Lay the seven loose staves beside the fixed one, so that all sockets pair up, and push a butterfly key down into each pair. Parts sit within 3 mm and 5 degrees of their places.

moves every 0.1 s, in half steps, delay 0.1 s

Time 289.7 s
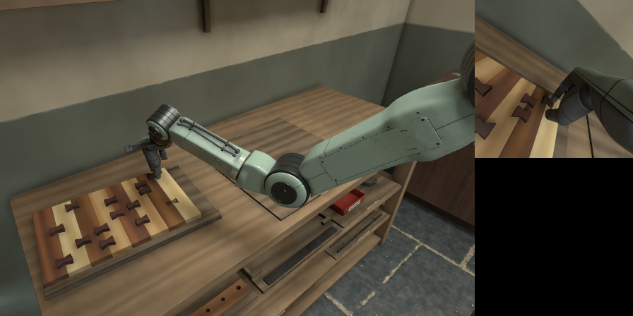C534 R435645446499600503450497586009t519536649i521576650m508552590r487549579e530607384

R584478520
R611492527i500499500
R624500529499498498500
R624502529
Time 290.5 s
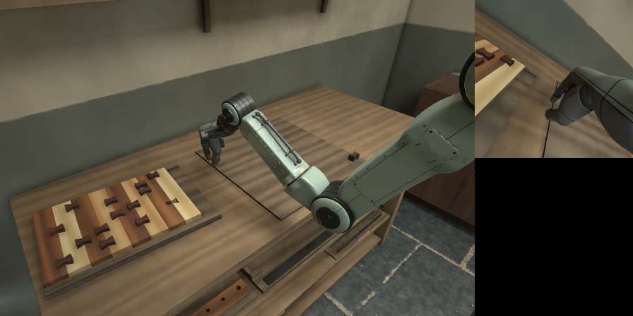C534 R482641457497600503447496585008t519536649i521575650m508552590r487549579e559626382

R624500529
R624500529499498498500
R624502529
R624502529
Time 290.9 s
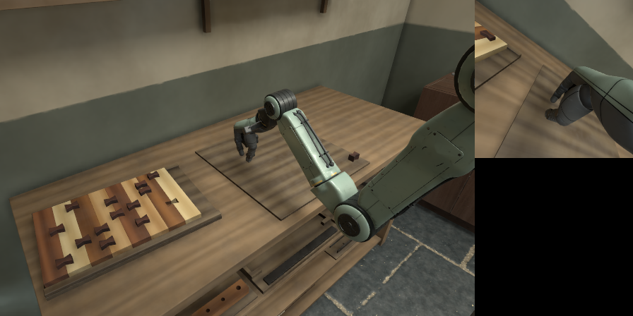C534 R510641463498600503446496584008t519536649i521575650m508552590r487549579e573631380

R626500528500498500500
R624500529
R624500529
R623500527501498497500
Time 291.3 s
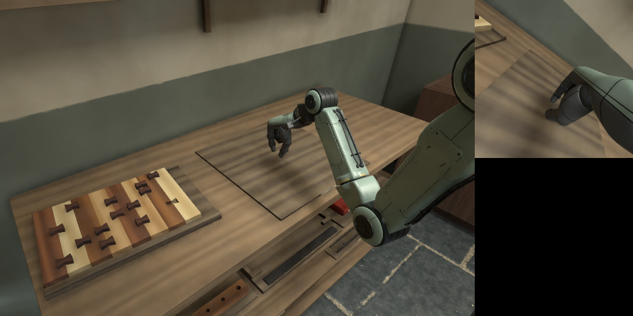C534 R538641469497600504445495583008t519536649i521575650m508552590r487549579e584633378

R621500528
R622500530
R621500528
R623500527499498498500
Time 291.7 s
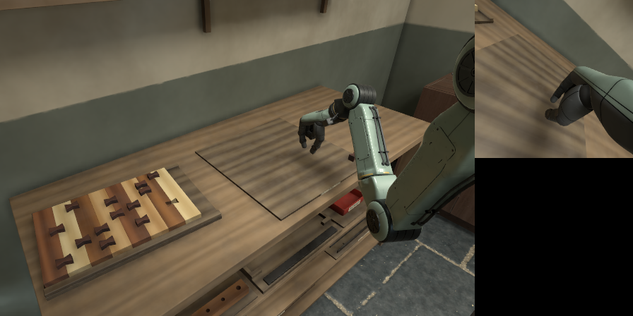C534 R565641475497600504444495583008t519536649i521575650m508552590r487549579e592634379

R623500527
R621500528502498499500
R618502528
R610506526
